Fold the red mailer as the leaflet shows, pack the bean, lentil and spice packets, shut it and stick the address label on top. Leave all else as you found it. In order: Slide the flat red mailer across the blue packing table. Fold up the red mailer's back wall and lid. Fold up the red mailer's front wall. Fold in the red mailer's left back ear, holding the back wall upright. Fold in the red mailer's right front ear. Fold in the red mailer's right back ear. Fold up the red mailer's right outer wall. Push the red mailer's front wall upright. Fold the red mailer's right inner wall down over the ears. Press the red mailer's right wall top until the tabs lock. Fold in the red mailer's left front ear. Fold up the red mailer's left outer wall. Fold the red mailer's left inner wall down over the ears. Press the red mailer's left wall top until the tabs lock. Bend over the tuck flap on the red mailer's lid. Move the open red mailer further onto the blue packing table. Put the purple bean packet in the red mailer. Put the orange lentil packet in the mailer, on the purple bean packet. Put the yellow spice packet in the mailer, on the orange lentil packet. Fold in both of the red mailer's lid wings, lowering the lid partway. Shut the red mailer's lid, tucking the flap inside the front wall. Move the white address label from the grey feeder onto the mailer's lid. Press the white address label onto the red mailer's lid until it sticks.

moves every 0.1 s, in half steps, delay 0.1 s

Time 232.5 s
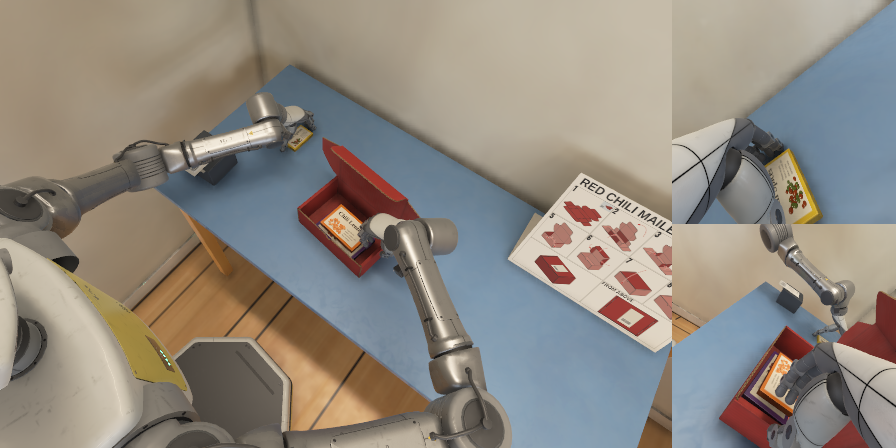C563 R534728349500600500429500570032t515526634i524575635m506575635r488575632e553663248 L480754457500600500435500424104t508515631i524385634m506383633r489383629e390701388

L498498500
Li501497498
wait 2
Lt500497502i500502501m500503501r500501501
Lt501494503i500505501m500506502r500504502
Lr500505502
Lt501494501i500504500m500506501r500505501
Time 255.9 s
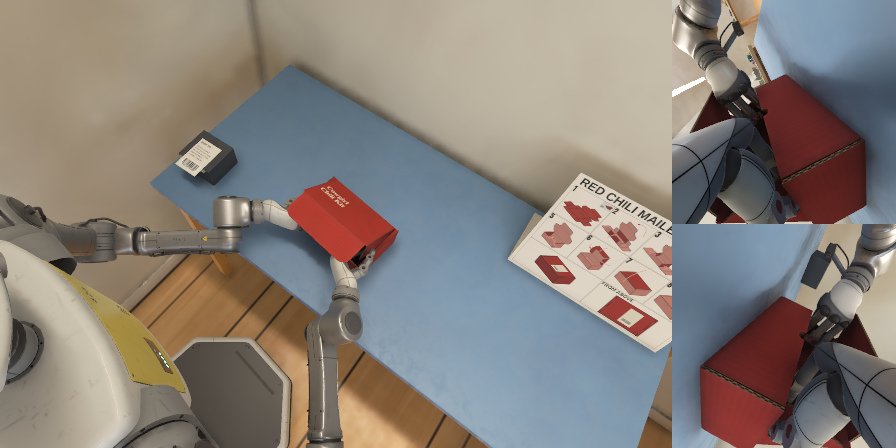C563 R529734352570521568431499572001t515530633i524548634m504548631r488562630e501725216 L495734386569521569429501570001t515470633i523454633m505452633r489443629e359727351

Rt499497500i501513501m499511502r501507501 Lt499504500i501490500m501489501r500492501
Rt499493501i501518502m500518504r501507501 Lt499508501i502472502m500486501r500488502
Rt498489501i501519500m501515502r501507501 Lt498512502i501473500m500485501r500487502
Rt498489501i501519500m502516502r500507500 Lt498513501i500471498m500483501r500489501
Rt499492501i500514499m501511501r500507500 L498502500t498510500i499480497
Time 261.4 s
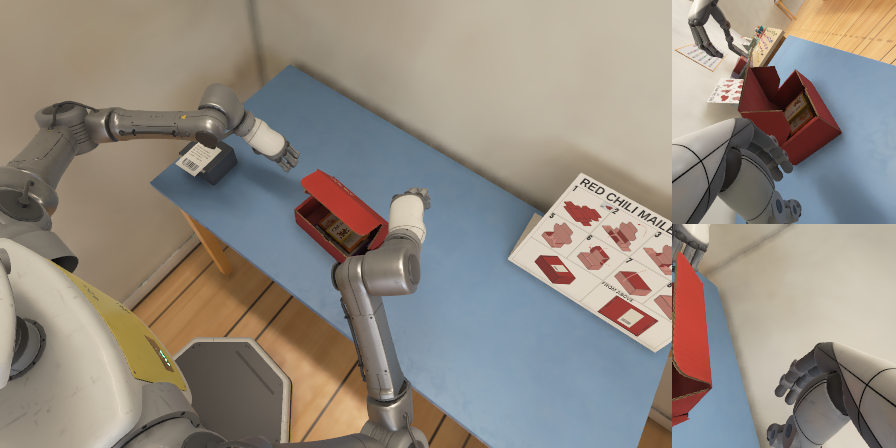C563 R549685347548582532498465594032t515527634i525575636m507575635r489575631e532703238 L471722410519595526415503552032t515473634i525425635m506426636r489424631e355680400

hold
R494498501500502502500 L504500501498500502500i500501500r500501500
R469498522499508514500t499496500i500503500m500504500r500503500 L529508516490498508500t500503500i500497500m500496500r500497500
R442498545501516527500t499493500i500507500m500507500r500507500 L559516533483496515500t499507500i500493500m500493500r500494500
R431498557499520533500t498490500i500510500m500510500r500510500 L573520540478494518500t498510500i500490500m500490500r500490500
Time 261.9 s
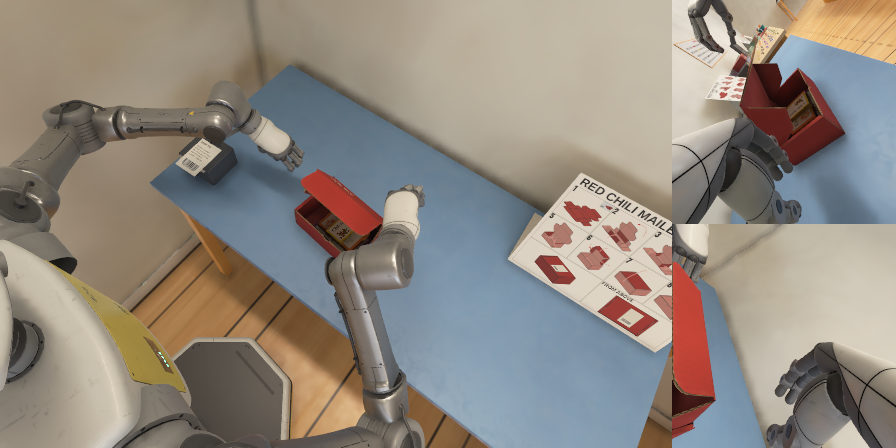C563 R543685352541586529507465593038t514524634i525578636m507578636r489578631e530704248 L477724413513597519414502551037t514476634i525422635m506422636r489422631e365680402

R427498558499520533500t498489500i500511500m500511500r500511500 L573520540478494518500t498511500i500489500m500489500r500489500
R425494554500520531500t498489500i500511500m500511500r500511500 L572518537478494518500t498511499i500489500m500489499r500489500
R426496552500518531500t498489500i500511500m500511500r500511500 L570516535478494518500t498511499i500489500m500489499r500489500
R426496552499518533500t498489500i500511500m500511500r500511500e458494583 L572516536478494518500t498511500i500489500m500489500r500489500
R430498553500518531500t498489500i500511500m500511500r500511500e478482567 L572518529480496516500t498511500i500489500m500489500r500489500
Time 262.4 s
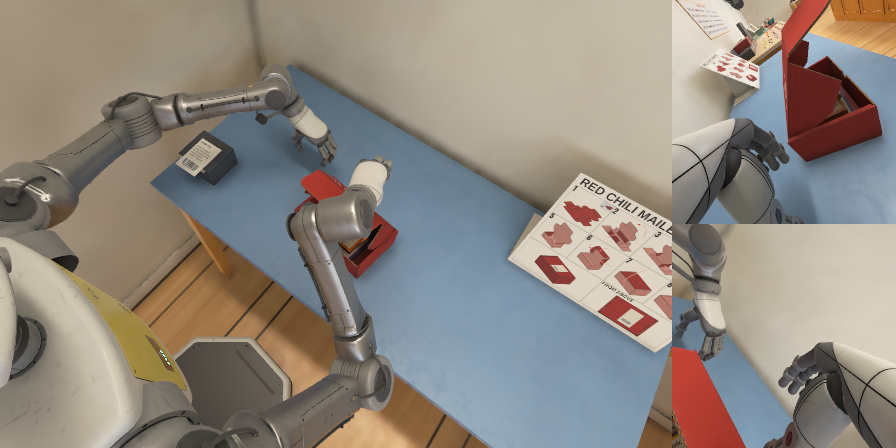C563 R522685367517596523534473590072t511507634i525596636m507595636r488596631e518705273 L496731424496600496411498546072t511493634i525405635m506405635r489404632e399676403

R441502547500510518500t499491500i500509500m500509500r500509500e497476544 L567522483490498510500t498511500i500489500m500489500r500489500
R453506537501504506500e511474525 L561526435t498511500i500490500m500489500r500489500
R454506533e504480521 L557526412t498510499m500489500r500490500
R457508530e502482519 L551524415i500494500
R472512517e509488506 L524518442
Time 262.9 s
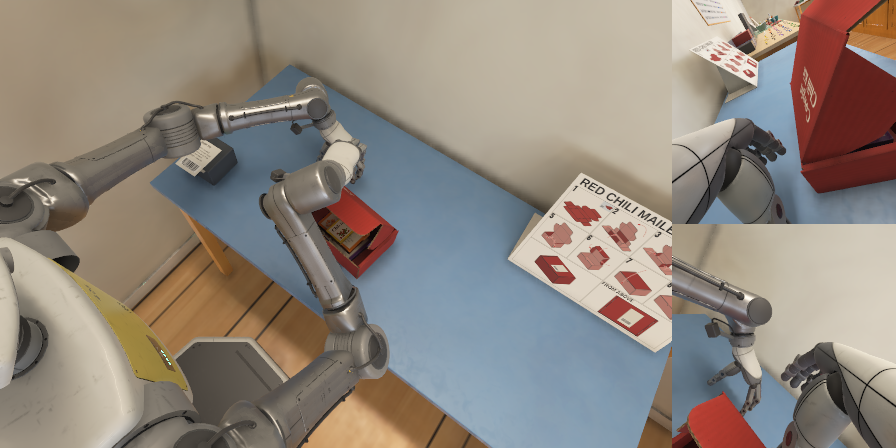C563 R508687379511597522541476588090t510498634i525605636m507604636r488605631e517699282 L513738410491599491411496545104t509509633i525390635m506388635r489388632e416678395

R489518502e514496491 L498512469
R495518495e509504486 L485508483i500499500
R495514493 L483506484
R497508495 L490502490
hold
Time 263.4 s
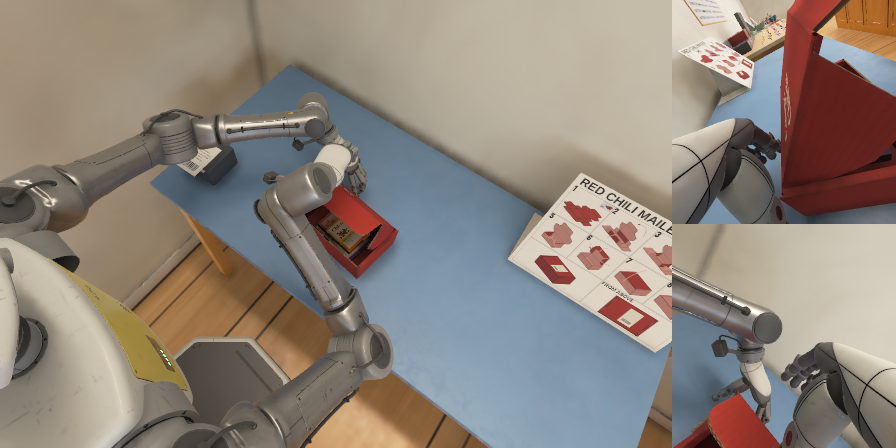C563 R506691379510597522541476588090t510498634i525605636m507604636r488605631e519700280 L511741405491599491411496545104t509510633i525387635m506387635r489387632e412682395

hold
hold
hold
hold
R497496495
L497496495
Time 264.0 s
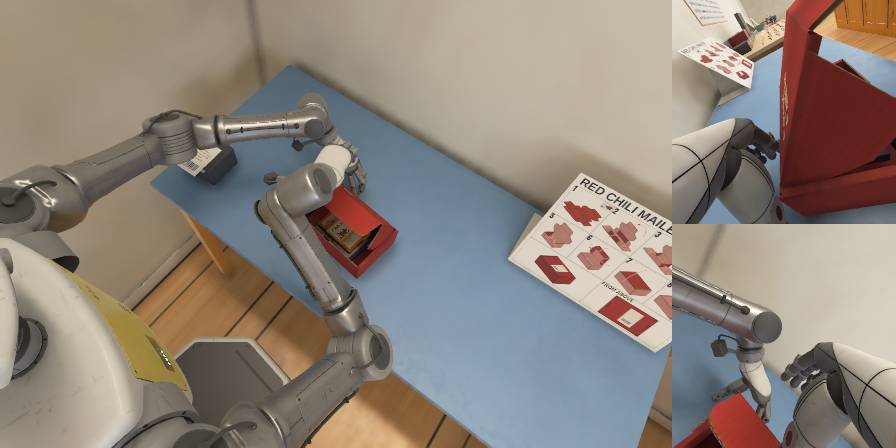C563 R506691379510597522541476588090t510498634i525605636m507604636r488605631e519700280 L511741405491599491411496545104t509510633i525387635m506387635r489387632e412681395

hold
hold
hold
R492512490
R483528482
R480532477
